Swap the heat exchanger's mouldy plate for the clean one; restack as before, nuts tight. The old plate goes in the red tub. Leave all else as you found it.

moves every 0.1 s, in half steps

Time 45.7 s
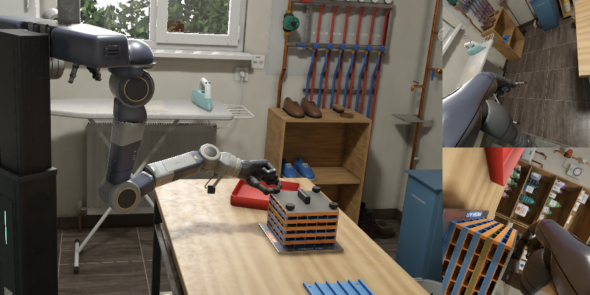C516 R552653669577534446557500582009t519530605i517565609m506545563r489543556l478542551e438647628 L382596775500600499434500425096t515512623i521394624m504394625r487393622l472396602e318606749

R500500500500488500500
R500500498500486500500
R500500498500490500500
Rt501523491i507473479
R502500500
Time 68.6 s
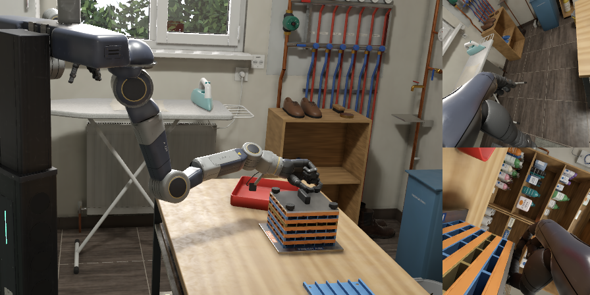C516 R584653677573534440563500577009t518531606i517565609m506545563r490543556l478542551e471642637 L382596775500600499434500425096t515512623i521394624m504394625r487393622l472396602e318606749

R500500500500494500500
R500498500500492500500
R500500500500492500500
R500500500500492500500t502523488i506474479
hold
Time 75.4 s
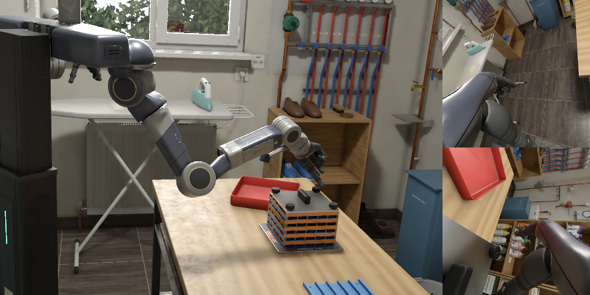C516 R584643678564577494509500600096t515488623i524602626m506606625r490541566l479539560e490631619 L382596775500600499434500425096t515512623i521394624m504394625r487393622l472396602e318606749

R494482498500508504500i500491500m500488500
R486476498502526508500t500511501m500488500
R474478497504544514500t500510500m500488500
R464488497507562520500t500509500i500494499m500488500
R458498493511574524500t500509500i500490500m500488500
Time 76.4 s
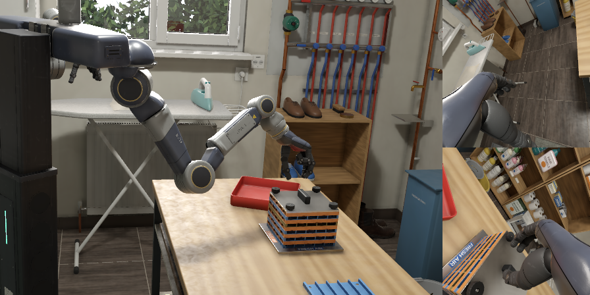C516 R564641674510596474595499532037t515519625i523572626m506572625r490541566l479539560e489633632 L382596775500600499434500425096t515512623i521394624m504394625r487393622l472396602e318606749

R452506485528582507500t500504500i500496500
R450506485528582503500t500503499i500497499m500497499
R450508485528580501500i500499500m500499500
R458512487524568497500
R466516489518554496500i500501500
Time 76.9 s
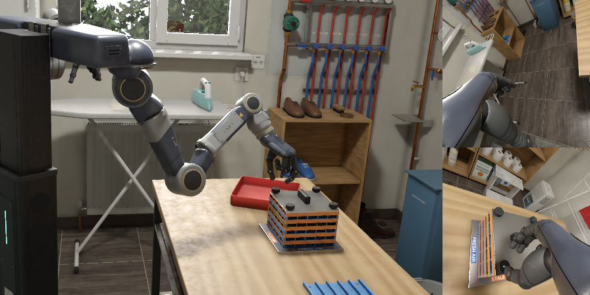C516 R552643671499600497593499463031t515524624i524570626m506570625r490541566l479539560e482637638 L382596775500600499434500425096t515512623i521394624m504394625r487393622l472396602e318606749

R478518491510532498500
R490514496504514498500
R496508498
hold
hold
R500506498m500499500
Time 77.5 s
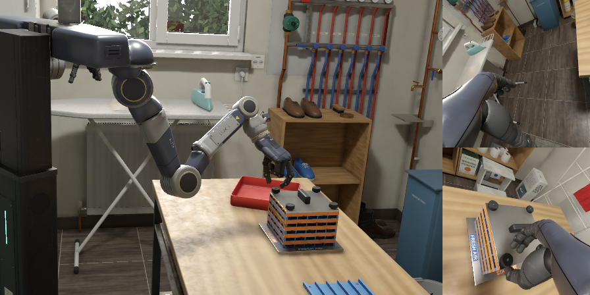C516 R550646671500600500588500453031t515524624i523570625m506570625r490541566l479539560e479639638 L382596775500600499434500425096t515512623i521394624m504394625r487393622l472396602e318606749

R500514498t500506499i500497499m500497499l500500499
R500522498t500499500i501500500m500499500l499500500
R498524498t501508499i500496500m500496499r500500499l500500499
R498518498t500498501i500501501m500501501r499500500l500500501
R500512498t500501501i500497500m500497500l501500500
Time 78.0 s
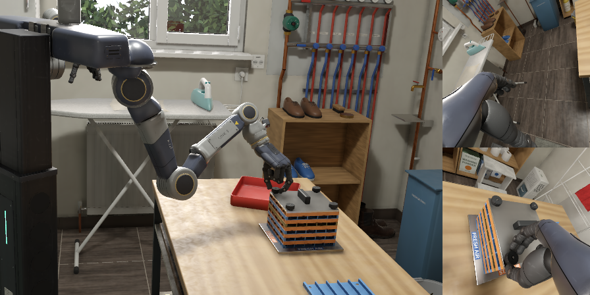C516 R550651671500600500589500454024t515528624i524568625m506567625r490541565l479539559e476640638 L382596775500600499434500425096t515512623i521394624m504394625r487393622l472396602e318606749

Rt500497501i500495500m500496500r500500501
Rm500495500
Ri500495500m500495500
Rt500499500i499500500m500495500
Rt500502500i500499500m500499500
R498500500t501511498i499495499m500496498r500500499l500500499
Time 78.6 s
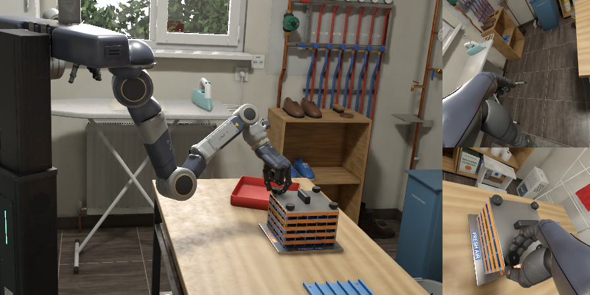C516 R550652671500600500589500453022t515526625i524564626m506562626r490541566l479539559e476640638 L382596775500600499434500425096t515512623i521394624m504394625r487393622l472396602e318606749

Rt502524492i499488496m500490495r500500497l500500498
Rt503533486i497483493m499485492l500500497
Rt503531487r500500497
R500498498500498500500i497483494m499484493r500500497l501501497
R500498498500488500500t503525491i498485495m500487494
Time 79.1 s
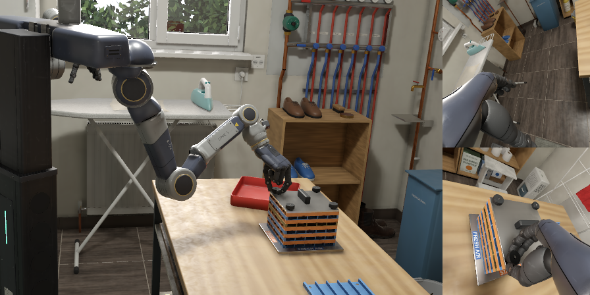C516 R550652671500600500589500455016t515530624i523562625m505561625r490540562l479539556e476640638 L382596775500600499434500425096t515512623i521394624m504394625r487393622l472396602e318606749

R498498498500476500500r500500497l501501498e492504484
R498498498500468500500m501487495r500500497l500500498
R500498498500466500500l500500498
R500498500500468500500t500529488i498483494m500487494r500501497l500500498
R500498500500468500500t499533486i497481493m499486493l500501498
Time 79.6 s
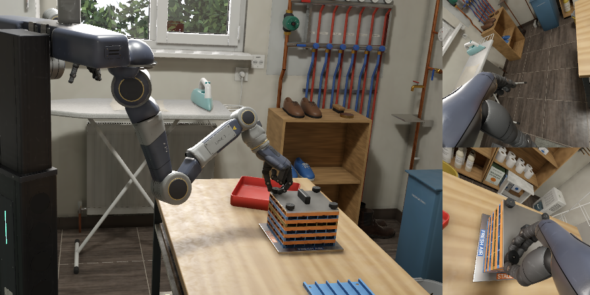C516 R550652671500600499598500482016t519530624i524562625m506560625r491541558l479540553e473642634 L382596775500600499433500425096t515512623i521394624m504394625r487393622l472396602e318606749

R498498502502466500500t499536483i497480492m499484492
R498498500502466500500m500485492r499501499
R500498500500466500500t498535483l500501499
R500498500500468500500i496479491r499501499
R498498500500468500500
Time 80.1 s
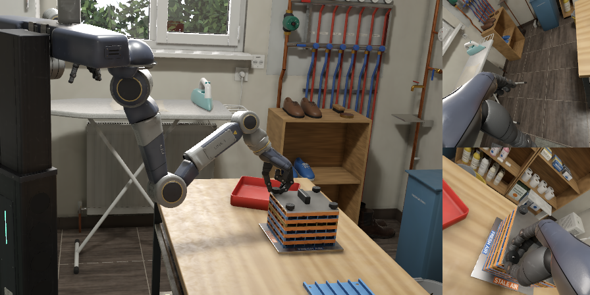C516 R550652671500600500599500513015t518530624i524562625m505559625r490542556l478542551e470643631 L382596775500600499434500425096t515512623i521394624m504394625r487393622l472396602e318606749

R498498500500468500500
R500498500500466500500
R498498500502466500500t497535483r500501500
R498498500502468500500
R498498500500466500500
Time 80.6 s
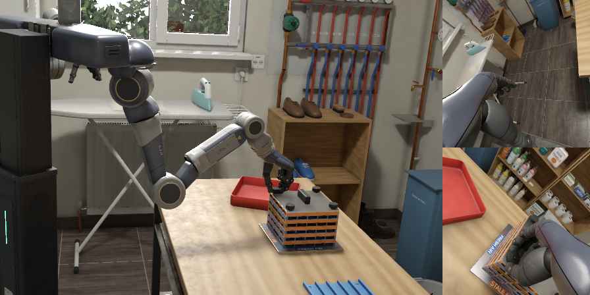C516 R550652671500600500591500542016t516530624i523562625m505560625r490543556l478542551e470643629 L382596775500600499434500425096t515512623i521394624m504394625r487393622l472396602e318606749

R500498498500454500500
R500498498500442500500e523490479
R500498498500436500500
R500498498500432500500i498481493
R500500498500416500500
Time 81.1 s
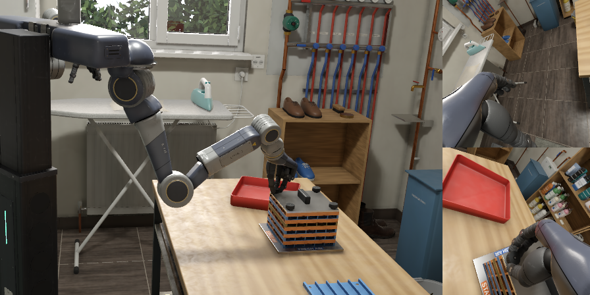C516 R550652671500600499552501585016t513530624i524561625m505561625r490543556l478542551e477640625 L382596775500600499434500425096t515512623i521394624m504394625r487393622l472396602e318606749

R500500498500404500500
R500498498502428500500
R502498498502464500500t503528489i497487495m500487494
R502498498500488500500t501510497i499496498m500495498
Rt500499500i500501500m500501500
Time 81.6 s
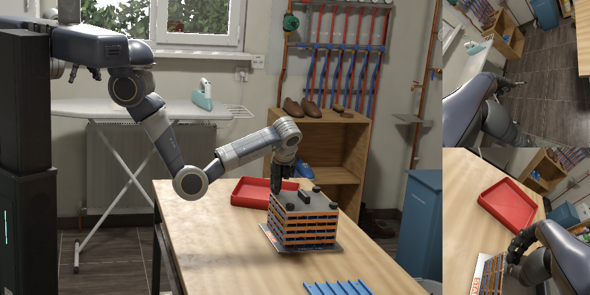C516 R550652671500600500510500599017t512529624i525561625m505562625r490543556l478542551e486634622 L382596775500600499434500425096t515512623i521394624m504394625r487393622l472396602e318606749

Rt500498500i500502500m500502500
Rt500497500i500503500m500503500
R500500498500500500500t500497500i500504500m500504500
Rt501497500i499506500m500504500r500498503l500499504
Rt502499500r500497504l500499503
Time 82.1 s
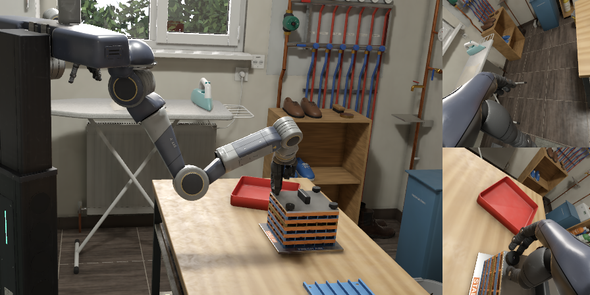C516 R550652671500600500510500599027t513525624i525567625m505567625r490542558l478541552e487634622 L382596775500600499434500425096t515512623i521394624m504394625r487393622l472396602e318606749

Ri499503500m501502500r500499505l501498506
R498498498r500499503l500500503
Rt501501501r500500502l500500503
Rr500500502l500500502
Rr500500502
R502500496r500500504l501499503
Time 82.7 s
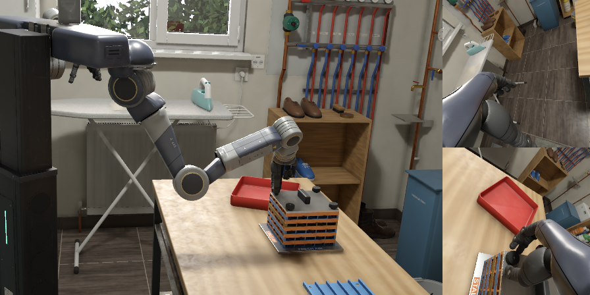C516 R550652671500600500511500599028t515526625i524569625m506568625r490540563l478540558e487634622 L382596775500600499434500425096t515512623i521394624m504394625r487393622l472396602e318606749

R516500484t500501500i500499500m500499500r500500502l501500501
R527500475r500500502l501500501
R504500484
R472500497i499495500
R450500501i499493499l500499500
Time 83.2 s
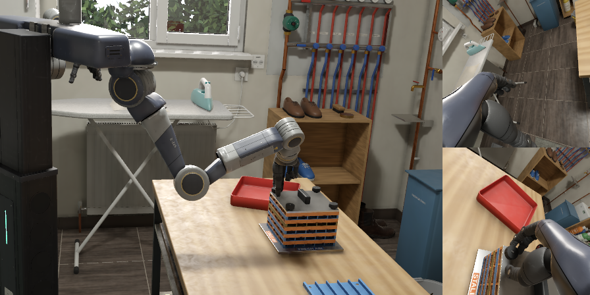C516 R550652669501600500511499599028t514526625i524572626m506568626r490540566l479540559e487634621 L382596775500600499434500425096t515512623i521394624m504394625r487393622l472396602e318606749

R446500503i499492499
R464500519i499494499
R491500534i500499500m500494499
R521500525i500502500
R540500503m500499500
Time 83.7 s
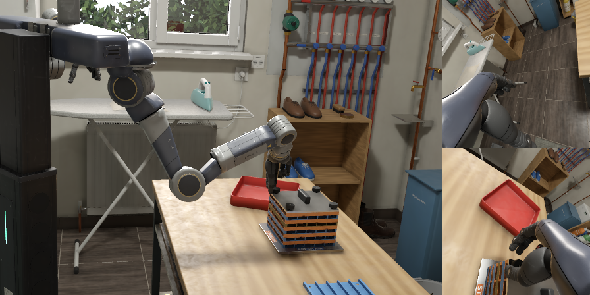C516 R548652674500600500511500599025t518526625i523566625m506567625r490540566l479539559e485635623 L382596775500600499434500425096t515512623i521394624m504394625r487393622l472396602e318606749

R548500493m500501500
R550498491m500501500e536472493
R533498479t493506499
R503500462t497505499
R473498473500500500500t500501500
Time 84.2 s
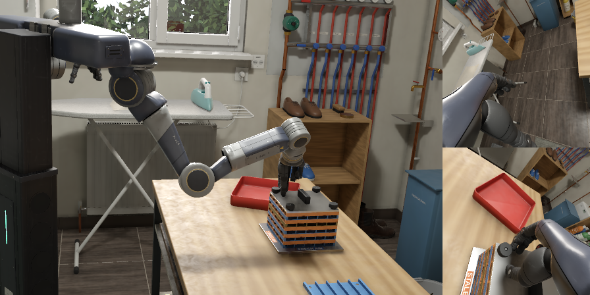C516 R555652668500600500511500599025t514527624i523568625m506567625r490540566l479539559e490631621 L382596775500600499433500425096t515512623i521394624m504394625r487393622l472396602e318606749

R454498495t501500500
R444500503t501499500i501497500
R446500503i501494499
R466500519
R493500534i500499500m500494498
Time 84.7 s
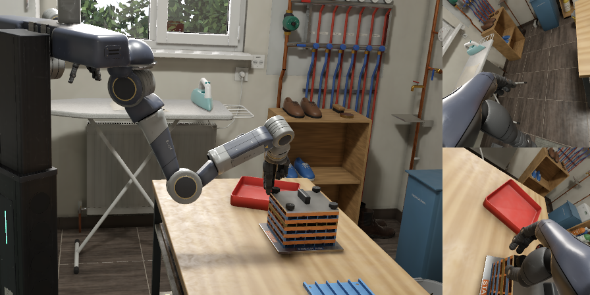C516 R544651672500600500511500599026t515526624i524567625m506568626r490540566l479539559e483636622 L381596775500600499434500425096t515512623i521394624m504394625r487393622l472396602e318606749

R523500525m500498499
R542500503i500501500
R550498493
R550498491
R531500477t493507498
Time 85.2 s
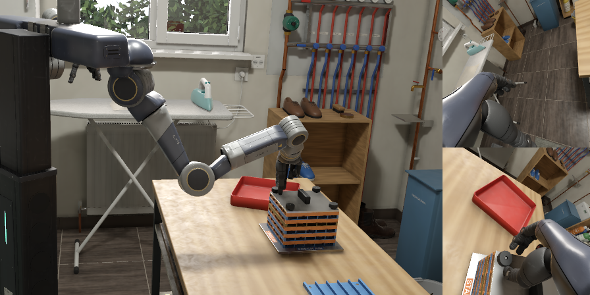C516 R555652673499600500511500599028t515524625i524568625m506567625r490540566l479539559e490631623 L382596775500600499433500425096t515512623i521394624m504394625r487393622l472396602e318606749

R503500462t497505499
R475498473t500501500
R454496495
R444498503i500496500
R446500503i500493499
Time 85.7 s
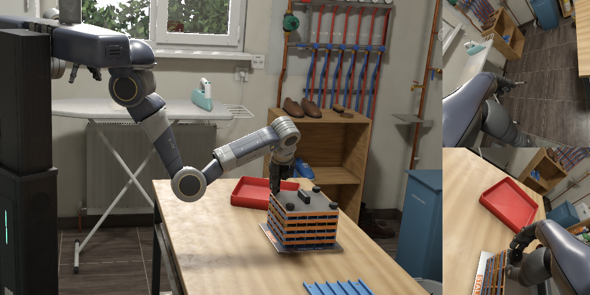C516 R547651669500600500511500599029t515526624i524568626m506572626r490540566l479539559e485635621 L382596775500600499434500425096t515512623i521394624m504394625r487393622l472396602e318606749

R466502519m501496499
R493500534i500499500m501494499
R523498525i500501500m500498500
R542500503m499500500
R550500493m500501500
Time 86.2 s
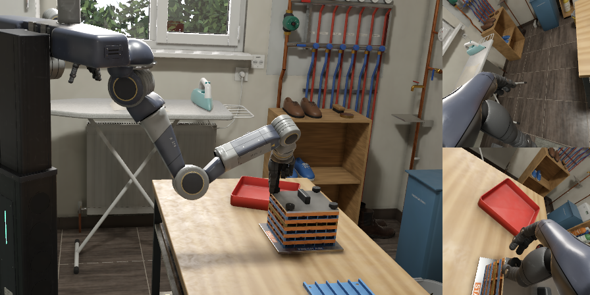C516 R550651673499600499511501599029t522522625i524567625m506567625r490540566l479539559e487634623 L382596775500600499433500425096t515512623i521394624m504394625r487393622l472396602e318606749

R550498491m500501500
R531500477t492507499
R503500462
R475498473t500501500e478514483
R454496495
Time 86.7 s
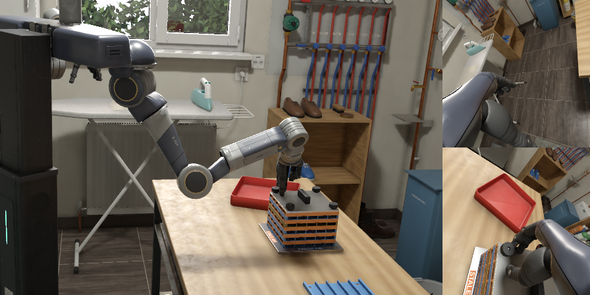C516 R553651669500600500511500599028t514527624i524572626m506567625r490540566l479539559e489632621 L382596775500600499434500425096t515512623i521394624m504394625r487393622l472396602e318606749

R444500503
R446500503i500494499
R466500519i500496500
R493500534i500499500m500494499
R523500525
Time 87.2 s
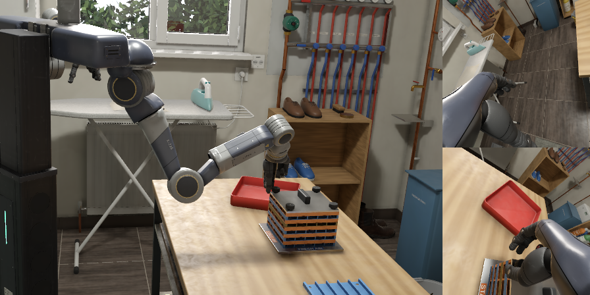C516 R545651673500600500511500599025t515527625i524566625m506568625r490540566l479539559e483636622 L381596774500600499434500425096t515512623i521394624m504394625r487393622l472396602e318606749

R542500503i500501500m500499500
R550498493
R550498495t494502499m500501500
R534500501t492507498
hold
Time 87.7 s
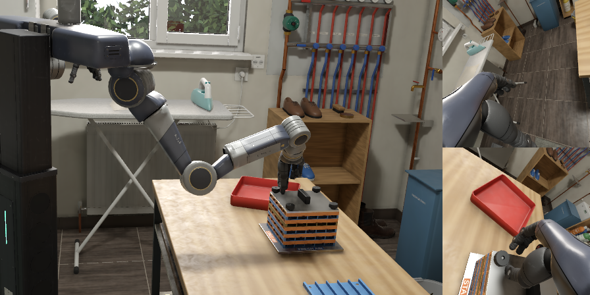C516 R556652674499600500511500599026t514526624i524567625m506567625r490540566l479539559e492630623 L382596775500600499434500425096t515512623i521394624m504394625r487393622l472396602e318606749

Rt500501500
hold
hold
hold
R497500476
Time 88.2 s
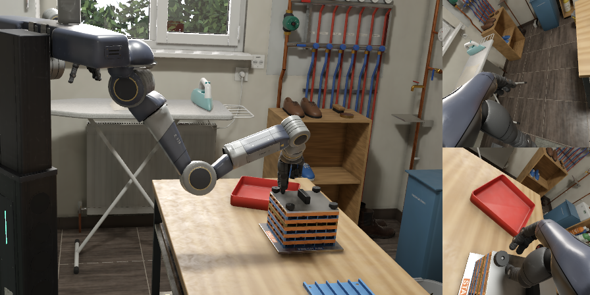C516 R556651673500600500510500599025t515527624i524567625m506568625r490540566l479539559e491630623 L382596775500600499434500425096t515512623i521394624m504394625r487393622l472396602e318606749

R491498458
R475496471
R456498495
R444500503i500495499
R446500503i500493499
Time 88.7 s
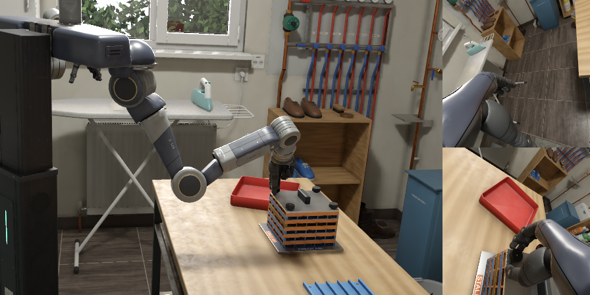C516 R547651669500600500511500599029t515527624i524568625m506573627r490540566l479539559e485635621 L382596775500600499434500425096t515512623i521394624m504394625r487393622l472396602e318606749

R466500519m501495499
R493500536i500499500m500493498
R523500525i500501500m500498499
R544500501
R550498493
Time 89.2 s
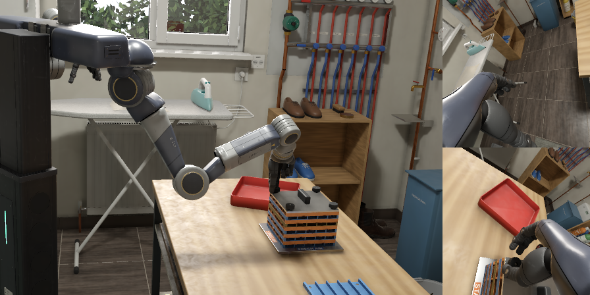C516 R550651673499600499511501599029t521523625i524567625m506567625r490540566l479539559e487634623 L382596775500600499433500425096t515512623i521394624m504394625r487393622l472396602e318606749

R550498493m500501501
R531500479t493506499e516484486
R503500462t497505499
R475498471t500501500
R454498495
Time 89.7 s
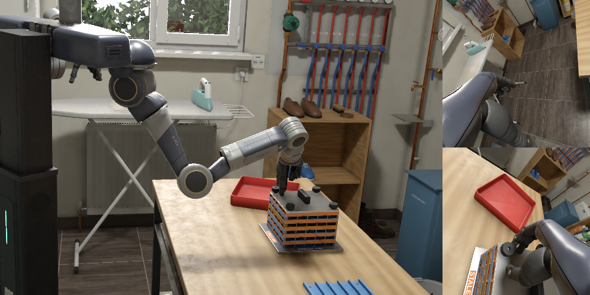C516 R553651669500600500511500599028t514527624i524573626m506568626r490540566l479539559e489632620 L382596775500600499434500425096t515512623i521394624m504394625r487393622l472396602e318606749

R444498503
R446498503i500493499
R466500519m501495498
R493500534i500499500m500493498
R523500525i500501500m500498499
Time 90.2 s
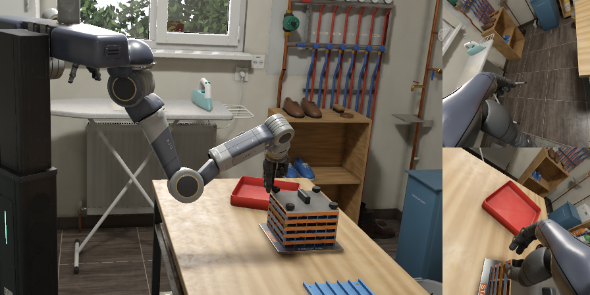C516 R545651674500600500511500599025t515526624i524566625m506567625r490540566l479539559e484636622 L381596774500600499434500425096t515512623i521394624m504394625r487393622l472396602e318606749

R542500503
R550500493m500501500
R550498491
R531500477t492506498
R503500462t497504499
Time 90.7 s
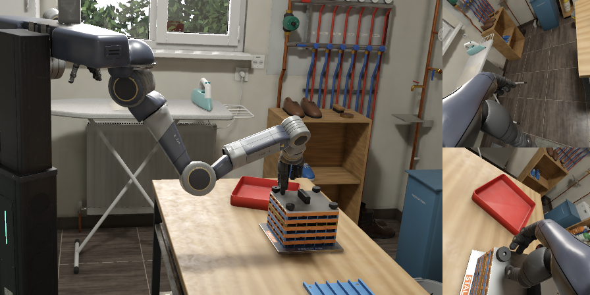C516 R556651670499600500511501599026t514526624i524567625m506567625r490540566l479539559e491630622 L382596775500600499434500425096t515512623i521394624m504394625r487393622l472396602e318606749

R475498473t500501500
R456496495
R444498503
R446498503i500493499
R466502519
